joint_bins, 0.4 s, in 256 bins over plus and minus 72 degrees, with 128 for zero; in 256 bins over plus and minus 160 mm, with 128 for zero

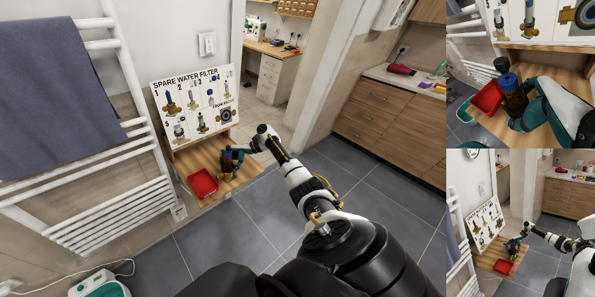R joints 23 42 66 91 -76 -17, 491 -378 67, -14 69 -71, 98 19 -1, 63, tips 16 7 125, 24 85 125, 7 85 126, -10 42 56, -22 41 51. Torso joints 378. Base. Head -35 43. Camera 71 -53 684, 59 -41 -69, -57 -82 1

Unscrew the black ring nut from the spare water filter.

90 136 172 100 183 192 184 128 128 128 127 129 128 127 129 128 128 127 132 129 126 134 128 128 128 128 128 128
